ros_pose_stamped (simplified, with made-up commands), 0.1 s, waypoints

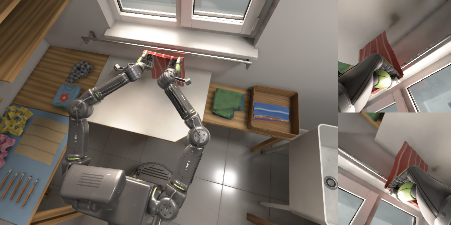R 752 -99 1145, 100 1 8, 8 1 -100, 0, tips 17 41 125, 25 50 125, 4 46 125, -13 47 122, -28 49 109. L 759 97 1143, 100 0 7, -7 -1 100, 0, tips 12 -39 125, 20 -46 124, 4 -47 125, -13 -47 122, -27 -49 109. Base. Camera 144 -255 1887, 36 16 -92, 25 -97 -7
right_pose: {position: {x: 0.7521, y: -0.0995, z: 1.1447}, orientation: {x: -0.479, y: 0.482, z: -0.514, w: 0.523}}
right_gripper: {position: 0.0000}
right_thumb: {thumb_x: 0.0169, thumb_y: 0.0405, thumb_z: 0.1245}
right_index: {index_x: 0.0247, index_y: 0.0496, index_z: 0.1255}
right_middle: {middle_x: 0.0041, middle_y: 0.0464, middle_z: 0.1252}
right_ring: {ring_x: -0.0128, ring_y: 0.0469, ring_z: 0.1217}
right_little: {little_x: -0.0276, little_y: 0.0489, little_z: 0.1092}
left_pose: {position: {x: 0.7591, y: 0.0975, z: 1.1426}, orientation: {x: 0.483, y: 0.480, z: 0.521, w: 0.515}}
left_gripper: {position: 0.0000}
left_thumb: {thumb_x: 0.0122, thumb_y: -0.0389, thumb_z: 0.1253}
left_index: {index_x: 0.0203, index_y: -0.0464, index_z: 0.1242}
left_middle: {middle_x: 0.0037, middle_y: -0.0474, middle_z: 0.1249}
left_ring: {ring_x: -0.0125, ring_y: -0.0469, ring_z: 0.1217}
left_little: {little_x: -0.0275, little_y: -0.0493, little_z: 0.1094}
base: {forward: 0.0000, left: 0.0000, turn_left: 0.000}

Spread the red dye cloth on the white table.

right_pose: {position: {x: 0.7302, y: -0.0994, z: 1.1072}, orientation: {x: -0.498, y: 0.500, z: -0.498, w: 0.505}}
right_thumb: {thumb_x: 0.0177, thumb_y: 0.0630, thumb_z: 0.1146}
right_index: {index_x: 0.0193, index_y: 0.0369, index_z: 0.1198}
right_middle: {middle_x: 0.0045, middle_y: 0.0421, middle_z: 0.1225}
right_ring: {ring_x: -0.0128, ring_y: 0.0471, ring_z: 0.1216}
right_little: {little_x: -0.0275, little_y: 0.0497, little_z: 0.1092}
left_pose: {position: {x: 0.7372, y: 0.0983, z: 1.1046}, orientation: {x: 0.501, y: 0.499, z: 0.502, w: 0.497}}
left_gripper: {position: 0.0005}
left_thumb: {thumb_x: 0.0173, thumb_y: -0.0648, thumb_z: 0.1150}
left_index: {index_x: 0.0192, index_y: -0.0354, index_z: 0.1193}
left_middle: {middle_x: 0.0047, middle_y: -0.0416, middle_z: 0.1221}
left_ring: {ring_x: -0.0125, ring_y: -0.0471, ring_z: 0.1216}
left_little: {little_x: -0.0275, little_y: -0.0495, little_z: 0.1093}
base: {forward: -0.0002, left: 0.0000, turn_left: 0.000}
